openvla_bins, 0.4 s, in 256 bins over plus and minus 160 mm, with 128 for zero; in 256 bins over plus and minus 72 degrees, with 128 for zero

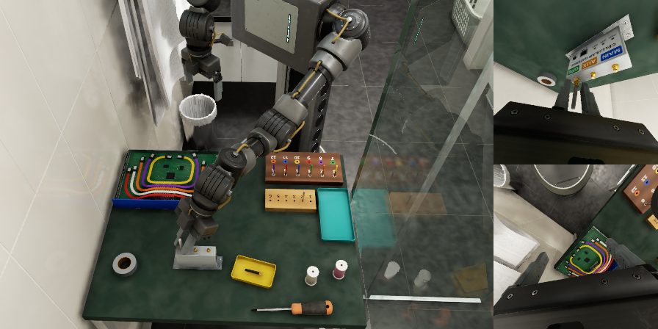R -129 -230 1277, 0 63 77, 75 51 -42, 110. L -166 209 1105, -43 78 44, 60 62 -50, 20. Camera 1077, 0 -63 -77

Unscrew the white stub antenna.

128 128 128 128 128 128 255 129 129 128 128 158 165 47
